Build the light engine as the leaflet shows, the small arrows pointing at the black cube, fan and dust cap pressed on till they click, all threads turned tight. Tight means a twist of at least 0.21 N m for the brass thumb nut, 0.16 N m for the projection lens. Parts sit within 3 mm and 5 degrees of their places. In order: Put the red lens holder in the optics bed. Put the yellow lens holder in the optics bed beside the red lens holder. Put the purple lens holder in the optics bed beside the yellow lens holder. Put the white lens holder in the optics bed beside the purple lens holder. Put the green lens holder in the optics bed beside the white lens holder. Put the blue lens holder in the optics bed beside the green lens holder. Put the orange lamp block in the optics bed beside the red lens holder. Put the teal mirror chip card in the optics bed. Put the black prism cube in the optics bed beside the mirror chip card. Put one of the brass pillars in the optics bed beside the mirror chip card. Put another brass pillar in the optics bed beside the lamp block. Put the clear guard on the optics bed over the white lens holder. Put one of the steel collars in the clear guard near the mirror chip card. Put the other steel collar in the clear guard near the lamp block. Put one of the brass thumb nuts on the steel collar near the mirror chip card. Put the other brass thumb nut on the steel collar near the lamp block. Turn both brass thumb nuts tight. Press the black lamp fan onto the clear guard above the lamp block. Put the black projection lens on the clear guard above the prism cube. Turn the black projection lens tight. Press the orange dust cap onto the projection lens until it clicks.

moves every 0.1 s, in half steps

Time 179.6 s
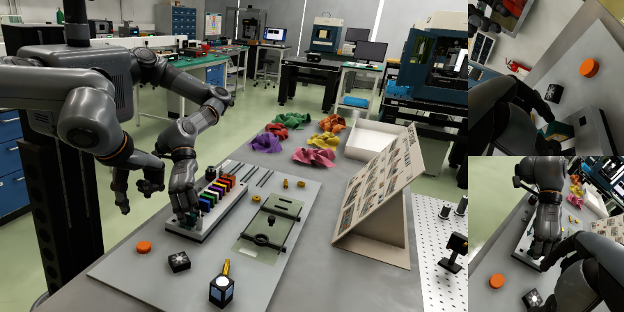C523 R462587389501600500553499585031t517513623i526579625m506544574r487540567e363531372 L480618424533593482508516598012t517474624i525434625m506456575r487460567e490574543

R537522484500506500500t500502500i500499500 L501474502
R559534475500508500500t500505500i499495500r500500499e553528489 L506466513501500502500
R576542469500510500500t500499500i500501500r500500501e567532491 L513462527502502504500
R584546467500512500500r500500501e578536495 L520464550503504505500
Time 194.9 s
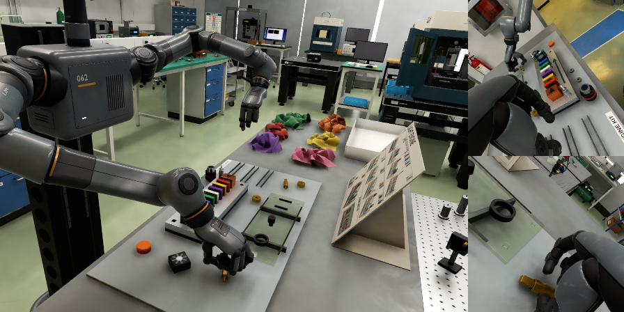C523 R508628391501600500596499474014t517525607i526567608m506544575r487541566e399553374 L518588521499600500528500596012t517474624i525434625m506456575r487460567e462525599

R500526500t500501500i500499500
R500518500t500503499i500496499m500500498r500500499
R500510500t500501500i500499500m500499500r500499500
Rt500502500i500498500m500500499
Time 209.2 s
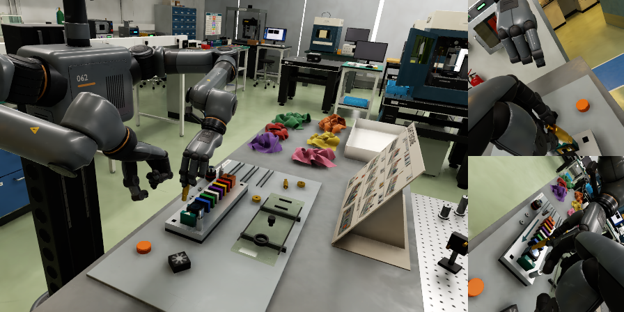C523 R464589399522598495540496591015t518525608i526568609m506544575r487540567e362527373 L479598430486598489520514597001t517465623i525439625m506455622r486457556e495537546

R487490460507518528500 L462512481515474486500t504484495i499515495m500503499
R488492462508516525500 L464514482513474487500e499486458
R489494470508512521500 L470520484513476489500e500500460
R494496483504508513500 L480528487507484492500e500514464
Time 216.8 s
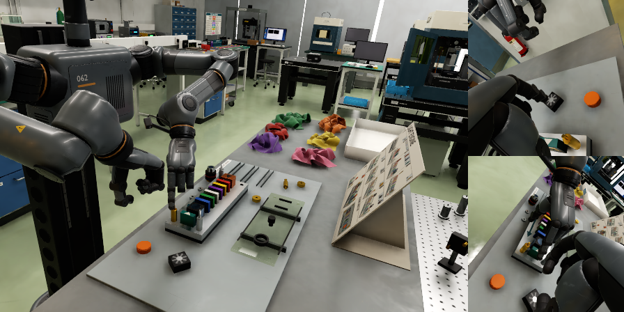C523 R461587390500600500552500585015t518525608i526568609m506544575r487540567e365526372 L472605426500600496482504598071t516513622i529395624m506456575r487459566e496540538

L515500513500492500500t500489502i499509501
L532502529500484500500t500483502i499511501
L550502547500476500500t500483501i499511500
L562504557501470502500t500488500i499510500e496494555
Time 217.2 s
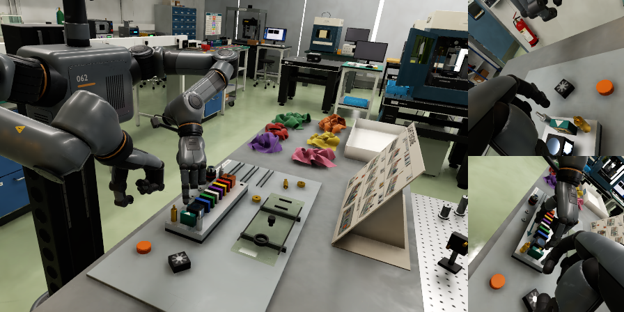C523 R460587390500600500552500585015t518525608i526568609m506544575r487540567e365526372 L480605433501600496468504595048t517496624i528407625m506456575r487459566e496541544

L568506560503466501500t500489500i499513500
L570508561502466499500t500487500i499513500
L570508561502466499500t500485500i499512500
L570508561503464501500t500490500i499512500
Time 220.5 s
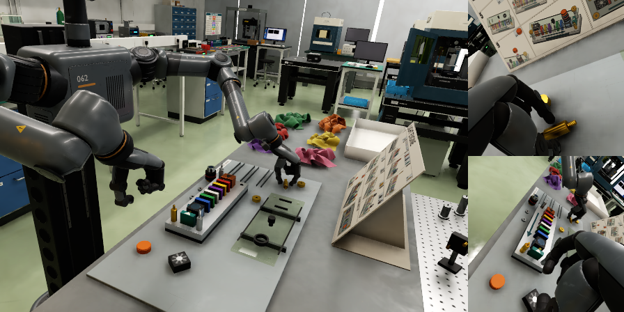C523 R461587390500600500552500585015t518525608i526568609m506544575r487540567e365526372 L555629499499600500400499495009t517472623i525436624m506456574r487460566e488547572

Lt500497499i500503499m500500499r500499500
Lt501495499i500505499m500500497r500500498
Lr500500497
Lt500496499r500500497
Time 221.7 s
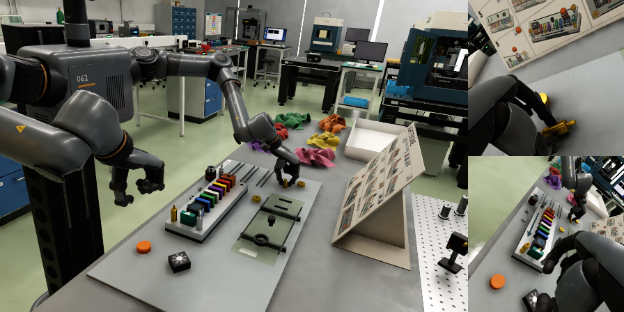C523 R461587390500600500552500585015t518525608i526568609m506544575r487540567e365526372 L555630499499600500400499495003t517468622i525441624m506456564r487458557e488548572

Lr500499499
hold
hold
Lt501495499
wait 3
Rt500500501i500501502
Rt499494508i501509510m500501511
Rt499481515i502523515m500513533
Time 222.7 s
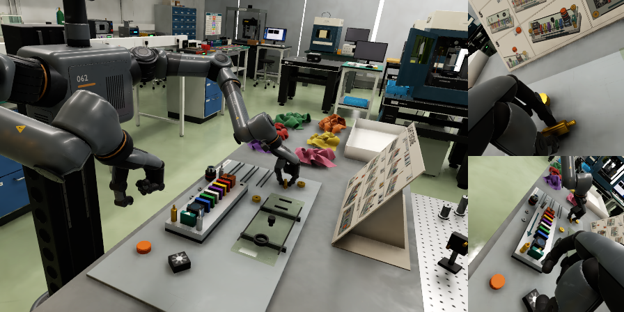C523 R460587390500600500552500585020t517522612i526573616m506544581r487540567e365526372 L555629499499600500400499495004t517468623i525441624m506455563r486458556e488548572

Rt499468513i503531512m500542546
Rt500470506i502526504m500555537
Rm500549517
Rt501492499i501506498m500528502
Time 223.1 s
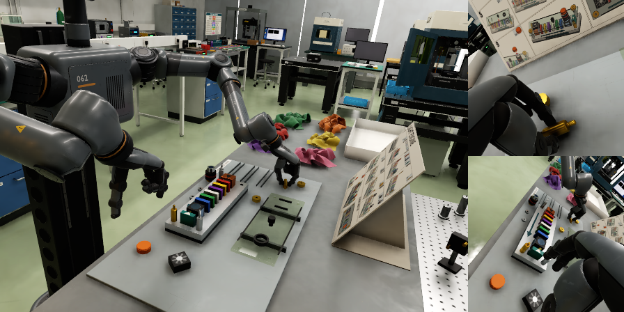C523 R460587390500600500552500585091t517491623i529603624m506595625r487540567e365526372 L555629499499600500400499495003t517468623i525441624m506455563r486458556e488548572

Rt500496499m500512499
hold
Rt500510501i499492501m500494500 L501498502
Rt500516501i499486501m500488500 L501490502
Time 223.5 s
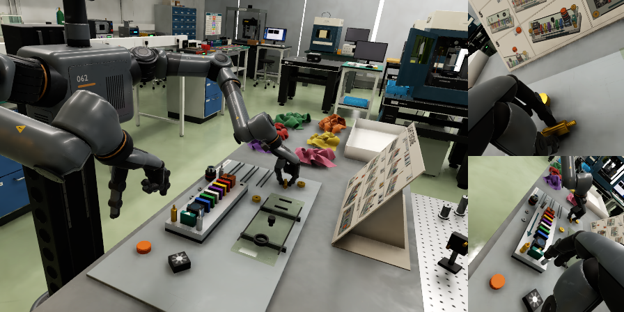C523 R461587390500600500552500585093t517492623i529601624m506603624r487540567e365526372 L555629499499600500400499495004t517468623i525441624m506455563r486458556e488548572

Rt500517501i499485501m500488500 L500482500
Rt500514500i499487500m500488500 L496472497497502499500i499506498
R504500507502500499500t500514500i499487500m500488500 L490468494494504501500
R512498525504500498500t500514500i499488500m500488500 L479470488486506503500e488478521
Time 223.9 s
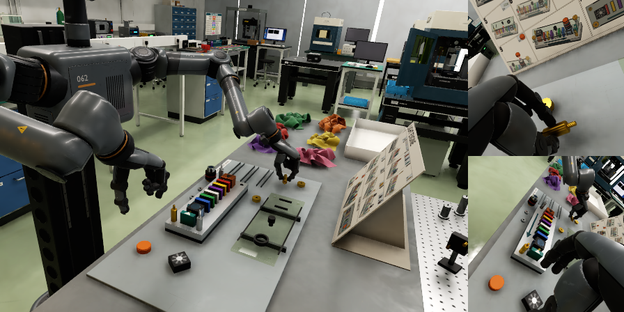C523 R461587390501600501552499585062t517509623i527585625m506589624r487540567e365526372 L554625499499600498400499496003t517468623i525441624m506455563r486458556e487545574

R522496545506500495500t500513500i499488500m500488500 L468476485479508504500
R533496566510500493500t500510500i499488500m500488500 L457480481473510504500
R540496581512502492500t500508500i499493500m500488500 L452482479470512506500
R545496585512502492500t500501500i500495500m500493500 L451480478468514507500
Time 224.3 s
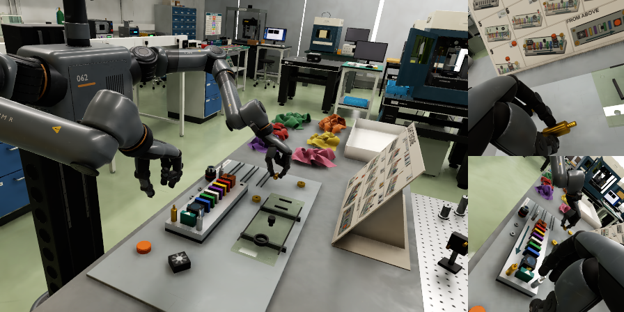C523 R468586404505600507552492585033t517523623i526571625m506574624r487540567e370527372 L546620494495598480400496504003t517468623i525441624m506455563r486458556e483542582

R544496585513502491500t500501500i500497500m500495500 L450482476466514508500
R544496585513500491500t500499500i500500501m500499500 L450482476467514510500
R544494585513500489500t500502500i500499500m500498500r500500499 L450484476470514511500
R545494587513502489500t500499500m500499500 L452484475470514511500
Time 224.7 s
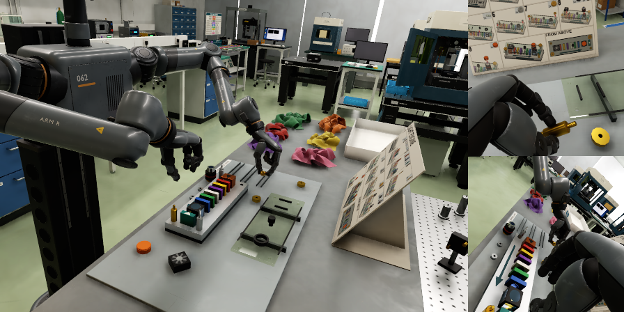C523 R479585425511598517552479583029t517524623i526569625m506570624r487540567e379530371 L533615487485589456402491517003t517468623i525441624m506455563r486458556e477540588

R545496587513502491500t500501500i500498499 L451484477468514512500
R544496585513502491500t500504499i500497499m500498499r500500499 L453484477469514513500
R544496583513502491500t500499500i500501500m500500501r500500501 L452484475470514515500
R544496583513502489500t500503500i500499500m500498500r500499500e557512512 L452484475471514514500
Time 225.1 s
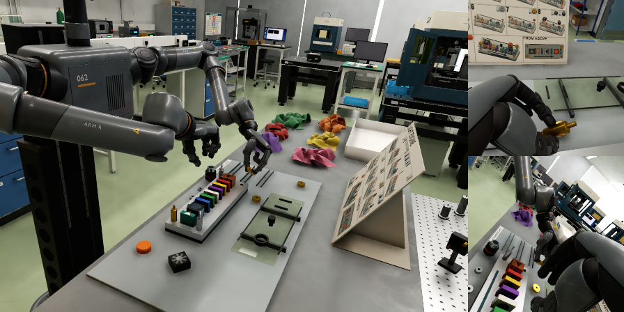C523 R487584442516595525552470580026t517525623i525567624m506568624r487540566e391534372 L524612482473576441405488528003t517468623i525441624m506455563r486458556e474540592

R544498583513502489500t500506499i500497499m500497499r500500498e555514513 L452484475471514514500
R543500582511502490500t501510498i500495499m500495498r500500497e560524517 L452486475470514517500
R539504574510502493500t500499500i500501500m500501500r500500501e555528517 L453486477470514517500
R530514556508500494500t500495501e544524516 L454486474473512518500
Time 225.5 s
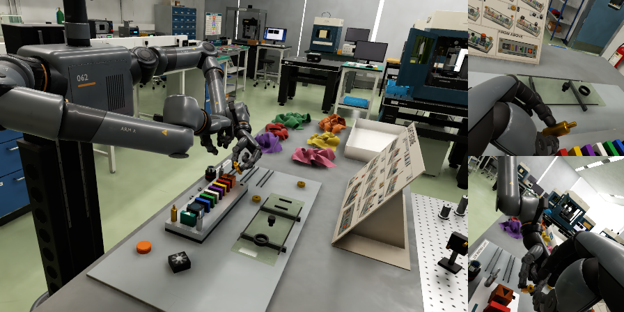C523 R497584461522591534550460576019t517530622i525565624m506566624r487540565e403537375 L512607476457556429411484542003t517468623i525441624m506455563r486458556e473540593

R523522538504500496500i500504501e534524514 L456490475477512516500
R512524521t500497501 L462492478480510514500
R504518509 L475496486487508509500
L486498494494504505500
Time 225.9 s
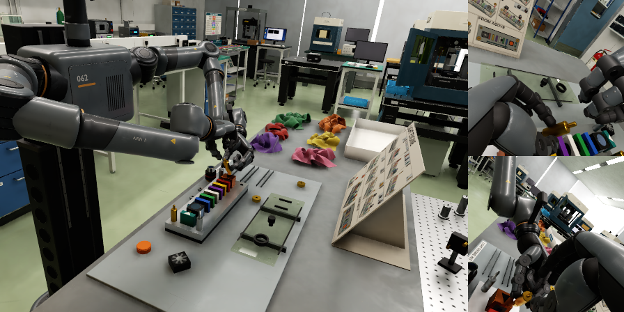C523 R500589465523591535550458576026t517525623i525568624m506568624r487540567e408541377 L505605472448543426415482550003t517468623i525441624m506455563r486458556e475540591

R500502500
R500500500
hold
R501502502499498498500
R500510504497494495500
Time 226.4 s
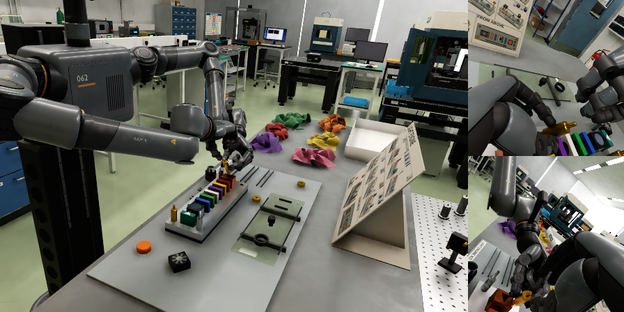C523 R500589465524591535549458576026t517525624i525568624m506568624r487540567e409542378 L504605472448542426415482550003t517468623i525441624m506455563r486458556e475540591

R499520507496490491500
R501528511494488487500 L500500500
R503530514495490489500
R504530513496494493500
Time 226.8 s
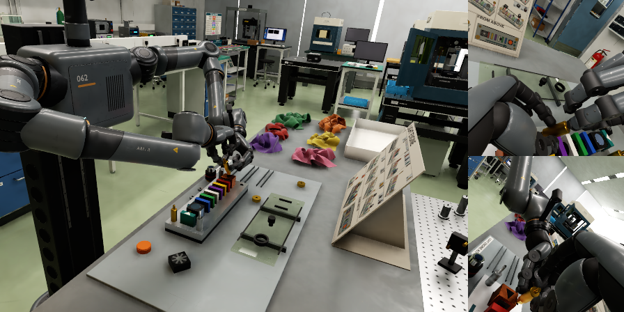C523 R500594467528590533540457581026t517525624i525568624m506568624r487540567e410547378 L504605472448542426415482550003t517468623i525441624m506455563r486458556e475540591

R505526511498496496500t500503500i500497500m500497500
R505520506t500505499i500499500m500499500r500500499
R504512503t500501500r500501500
R501506502t500503500i500499500m500499500
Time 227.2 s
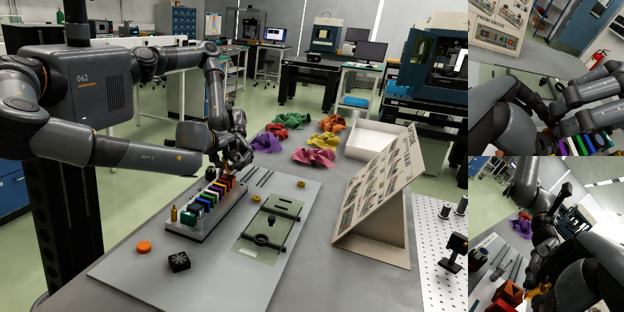C523 R502599469529590533538457582022t517528623i525567624m506567624r487540566e412551380 L505605472448542426415482550003t517468623i525441624m506455563r486458556e475540591

Rt501508498i500495499m500496499r500500498
Rt500499500i500501500m500501500r500499500
Rt500503499i500498499m500498499r500500499
Rt500507498i500496499m500496499r500501498
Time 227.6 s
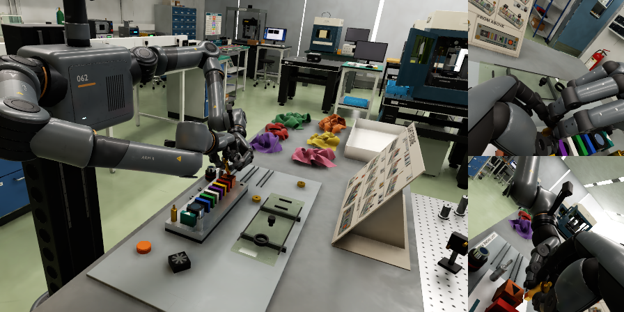C523 R502599469529590533538457582018t517530623i525565624m506566624r487540566e412551380 L504605472448542426415482550003t517468623i525441624m506455563r486458556e475540591

Rt501516495i499492498m500492497r500500497
Rt501514496r500500497
Ri500494499m500496499r500500497
Rt501508498r500500497
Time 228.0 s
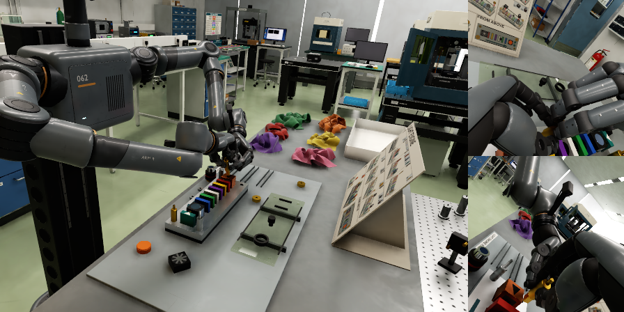C523 R502599469529590533538457582008t517537621i525562623m506560622r487540563e412551380 L505605472448542426415482550003t517468623i525441624m506455563r486458556e475540591

Rt501504499i500495499m500498500r500500497
Rt501506499m500497500r500500497
Ri500495499
Rr500501498
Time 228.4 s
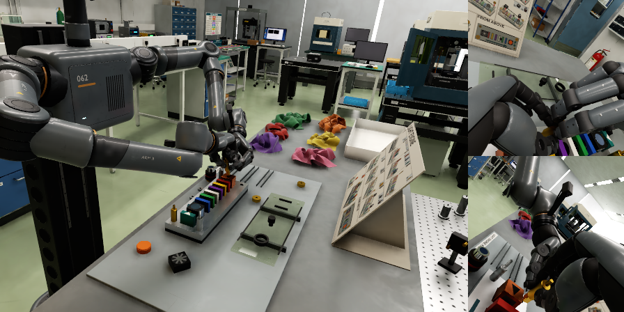C523 R502599469529590533538457582008t517536622i525561624m506560623r487541559e412551380 L505605472448542426415482550003t517468623i525441624m506455563r486458556e475540591

Rt501508498i500494499m500497499
hold
Rt502509497m500496498r500501499
hold
hold
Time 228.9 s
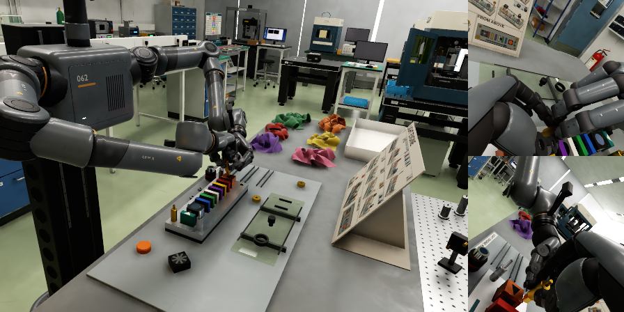C523 R502599469529590533538457582007t517536622i525561624m506559623r487542557e412551380 L505605472448542426415482550003t517468623i525441624m506455563r486458556e475540591

Lt501497500i499504499
L500500500t500499500i500501500
Lt500501500i500499500
Lt500502500i500498500
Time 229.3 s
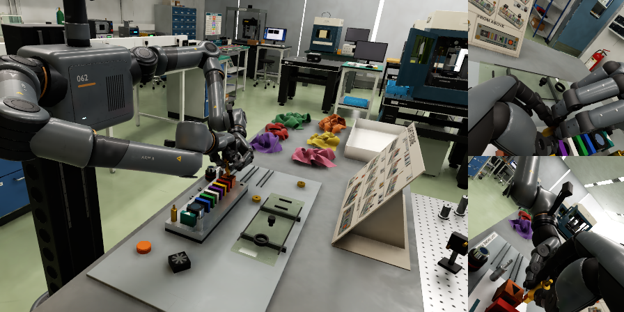C523 R502599469529590533538457582007t517536622i525561624m506559623r487542557e412551380 L505605472448542426415482550004t516468623i525440625m506455563r486458556e475540591

L503496505t500503500i500498500
L509492513t500503500i500497500
L520486526t500503500i500497500
L525480537501502497500
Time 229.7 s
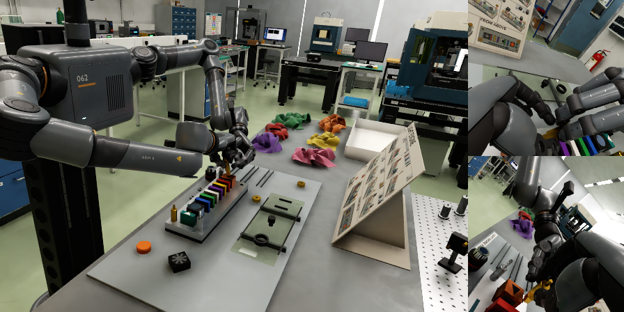C523 R502599469529590533538457582007t517536622i525561624m506559623r487542557e412551380 L507604474448542426415482550009t516472623i525437624m506455563r486458556e474536591

L525478541504508496500i500497500m500501503r500501503
L520480537507514492500t500502500i500497500m500501507r500502506
L515484530510522488500i500497500m500501508r500503507
L509488527513528485500t501502501m500501507r500501506
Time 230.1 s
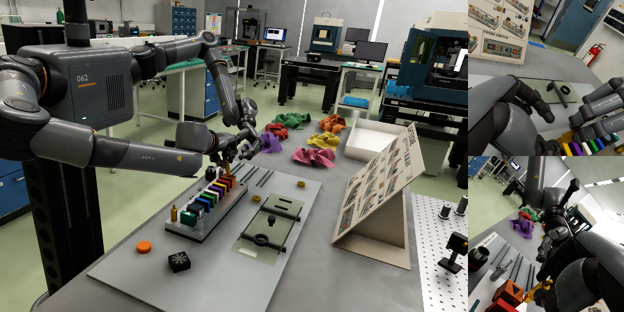C523 R502599469529590533538457582007t517536622i525561624m506559623r487542557e412551380 L511600482445547431418484555012t516473623i525434624m506456568r487459560e473529591

Rt500509498i499493498m500497500r500501500 L506488526515530481500m500500505r500500504
L506488526515528481500r500499503
L506488526516528483500r500500502e502490495
Rt501510497 L506488526514530484500m500500501e503496496
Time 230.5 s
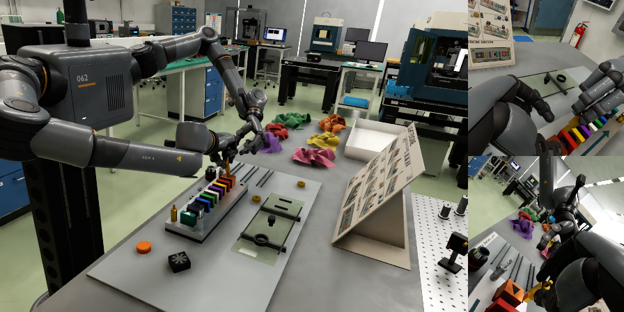C523 R502599469529590533538457582007t517536623i525561624m506559624r486543557e412551380 L512598488440562449429487569014t517475624i525433624m506456574r487460566e473525589

L507488528513530482500m500500501
L506488526513530480500
L506488526510530479500
L504488525507530479500
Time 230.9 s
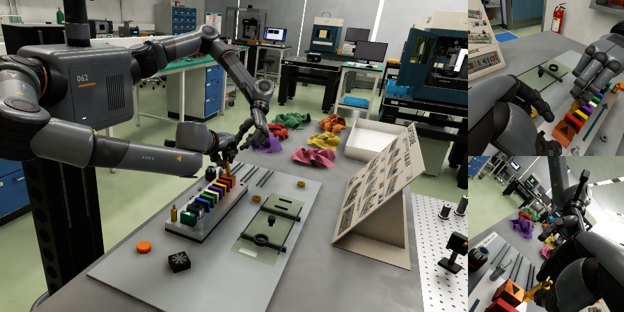C523 R502599469529590533538457582007t516536623i525561624m506559624r486543557e412551380 L514596495440574469444489582014t517475624i525433624m506456575r487460566e474524588

L504488525506528477500
R500498500 L504490527506528477500
R501490502498500501500 L504490527505528478500
R505484506496502502500 L504488525505530478500
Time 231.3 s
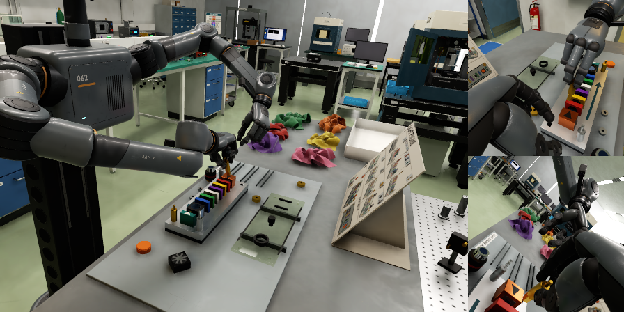C523 R502598469529590533538458582007t516536623i525561624m506559624r486543557e413550380 L515594502451586486464494593014t517475624i525433624m506456575r487460566e473522589

R514484515491504509500 L502488526505530478500
R525488523487506513500 L503490528505528478500
R533498530480506519500t502512496i499493498m500495498 L504490530503528479500
R537506535478508522500t503514495i499492497m500494497 L504490530500528478500
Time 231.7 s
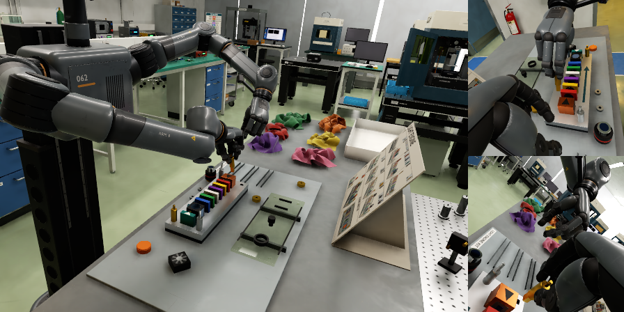C523 R505597472523594525543467584007t516536623i525561624m506559624r486543557e422538386 L516592507462593497481496598014t517475624i525433624m506456575r487460566e471522590

R541508538476510523500t503516494i499491497 L504490530497528477500
R540510536476510523500 L501490529496528478500
R536514531478508520500 L499490530496530478500
R528520524483506515500 L501490529496530479500
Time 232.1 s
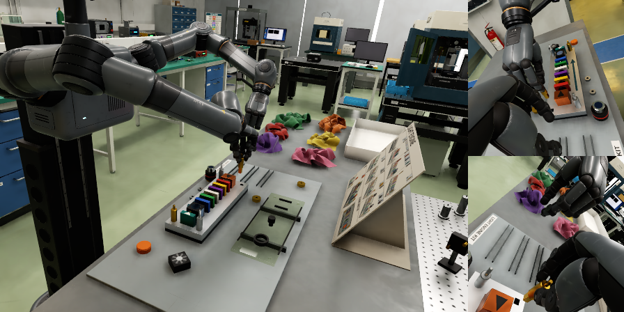C523 R514600480505600505553493584006t517537623i525561625m506559624r486543557e435526405 L517590515481598501505500600014t517475624i525433624m506456575r487460566e467522593

R516532514489504510500 L501490529496528479500
R508538507496502504500 L502492526496526479500
R501536502 L502492521497522481500
R500528500 L499494516498516487500
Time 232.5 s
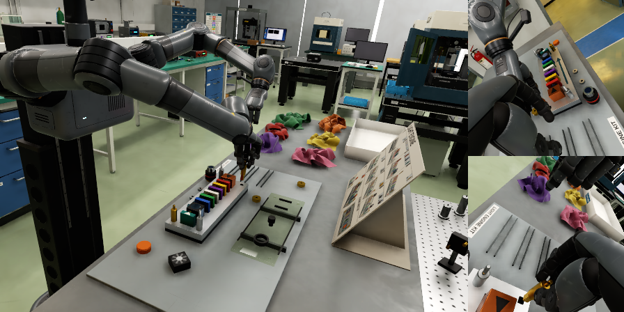C523 R516607482500600500555500584006t517537623i525561625m506559624r486543557e440528411 L518588520497600500524501597014t517475624i525433624m506456575r487460566e464522596

R500516500 L498496510499508494500
hold
hold
L501500497500500500500
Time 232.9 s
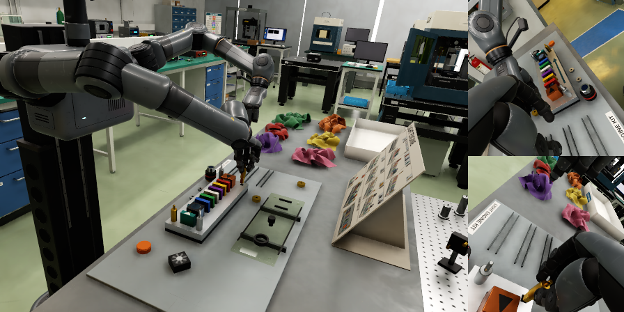C523 R517610482500600500555500584006t517537623i525561625m506559624r486543557e440529411 L518588522499600500527500596014t517475624i525433624m506456575r487460566e463522597

R499500498
R496502497505500497500 L500500500
R496502496510498493500
R495502494513498491500
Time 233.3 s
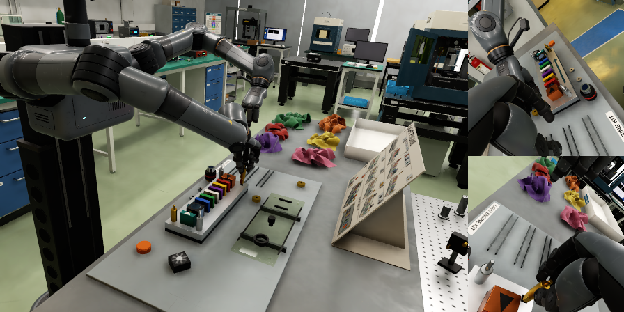C523 R516610482502600503555497584006t517537623i525561625m506559624r486543557e439531408 L518588521499600500527500596014t517475624i525433624m506456575r487460566e463522597

R495504494513498491500
R497502495508498494500
R499500498
hold
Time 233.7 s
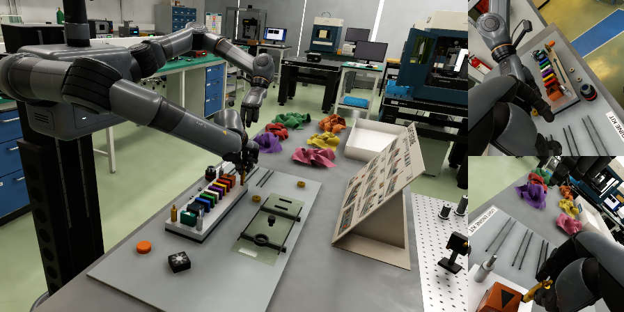C523 R516610481507599510553488584006t517537623i525561625m506559624r486543557e437535404 L518588521499600500527500596014t517475624i525433624m506456575r487460566e463522597

hold
R498502501
R500504500
R500506500500498500500
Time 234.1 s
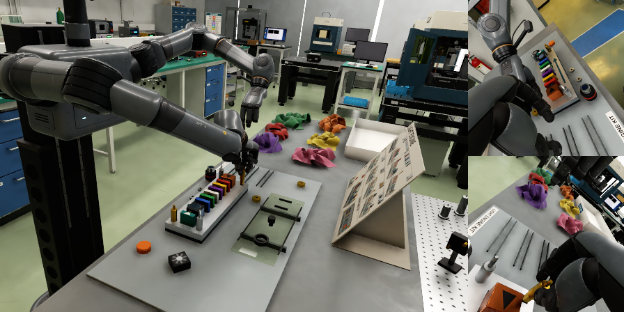C523 R516611481507599510553488584006t517537623i525561625m506559624r486543557e437536404 L518588521499600500527500596014t517475624i525433624m506456575r487460566e463522597

R498506501
R498506501
R500506500
hold
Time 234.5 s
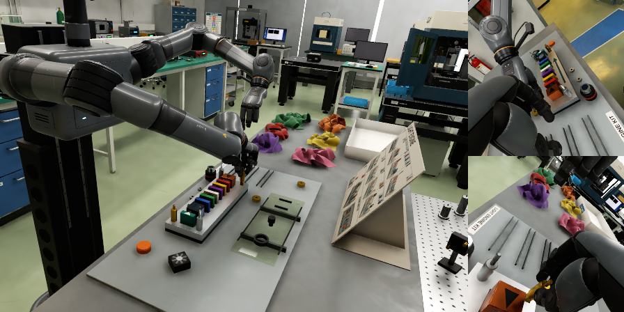C523 R516612482507599510552488584006t517537623i525561625m506559624r486543557e437537404 L518588521499600500527500596014t517475624i525433624m506456575r487460566e463522597

hold
hold
R499506498
R499512498
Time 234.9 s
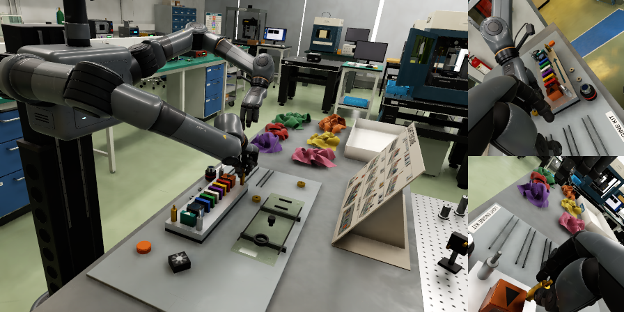C523 R516613481507599510552488584006t517537623i525561625m506559624r486543557e437538404 L518588521499600500527500596014t517475624i525433624m506456575r487460566e463522597

R500516500
R500514500t501511496i499493497m500496498
R498510501t500504499i500498499m500499499
Rt500499500i500501500m500501500
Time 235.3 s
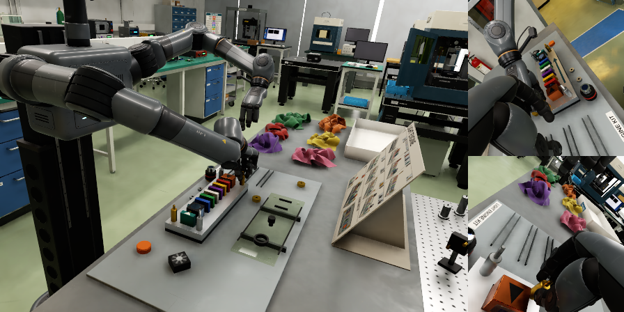C523 R516616481507599510552488584008t517536623i525561624m506559624r486543557e437539404 L518588521499600500527500596014t517475624i525433624m506456575r487460566e463522597

R498502501t500499500i500501500m500501500
Rt500498500i500502500m500502500
Rt500498500i500502500m500502500
Rt500494500i501506500m500506500r500499501
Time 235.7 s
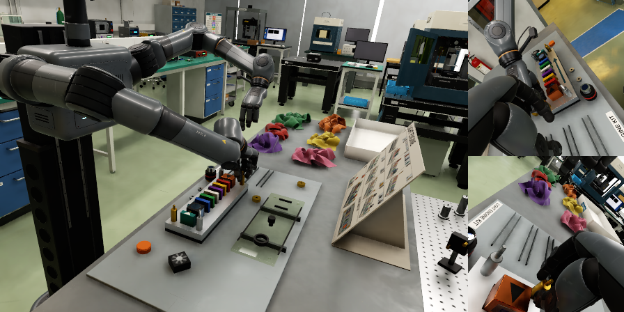C523 R516616481507599510552488584013t517534623i525564624m506562624r486543557e438540404 L519588521499600500527500596014t517475624i525433624m506456575r487460566e463522597

Rt500492500m500507500r500499505
hold
Ri500501500m500503501r500499505
Rt500498501r500499505
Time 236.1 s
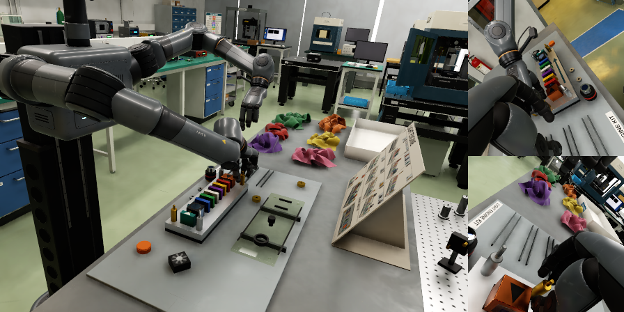C523 R516616481507599510552488584025t517526623i525568624m506568624r487542562e438540404 L518588521499600500527500596014t517475624i525433624m506456575r487460566e463522597

Rr500499504
Rr500499503
Rr500499502
hold
R500498500
R500488500
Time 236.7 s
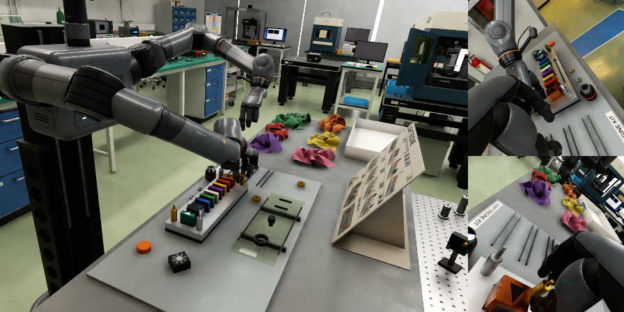C523 R516616481507599510552488584026t517525624i525568624m506568625r487540567e438540404 L518588521499600500527500596014t517475624i525433624m506456575r487460566e463522597

R500476500
R501464497
R502458490t500498500i500502500m500502500
R511466472498502501500
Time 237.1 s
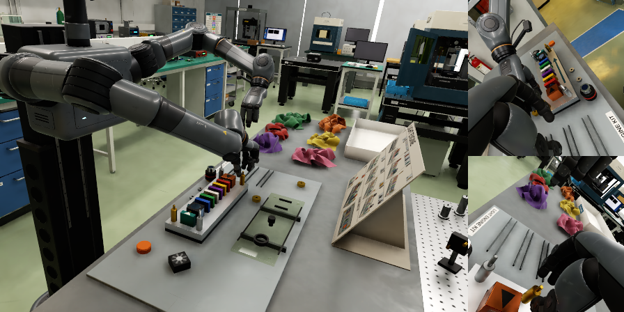C523 R516609481507599510552488584027t517525624i525568624m506569625r487540567e437535404 L518588521499600500527500596014t517475624i525433624m506456575r487460566e463522597

R519480453496504502500i500502500
R529496432497504504500
R533508419496504504500
R534514412496504504500
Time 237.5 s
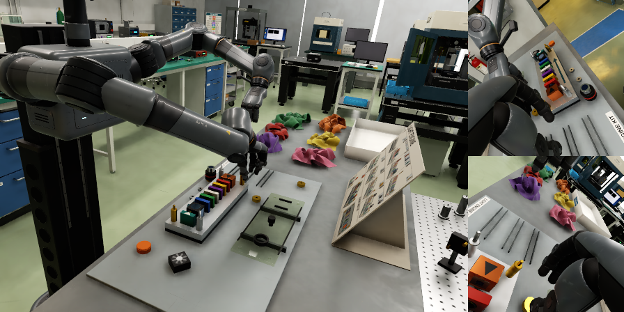C523 R522607467505600507555491583030t517523624i526570624m506570625r487540567e435536401 L518588521499600500527500596014t517475624i525433624m506456575r487460566e463522597

R536514411495506503500
R536514411495506503500
R536514411494504505500
R535516413494504505500
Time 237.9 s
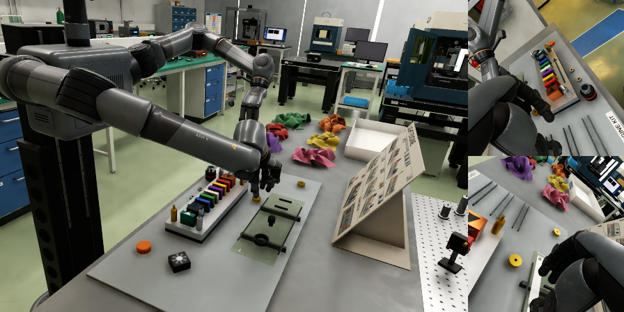C523 R529610448502600504558496581030t517523624i526570624m506570625r487540567e436541401 L518588521499600500527500596014t517475624i525433624m506456575r487460566e463522597

R534514416495506503500
R528512430496504502500
R522508449496504502500
R512504474
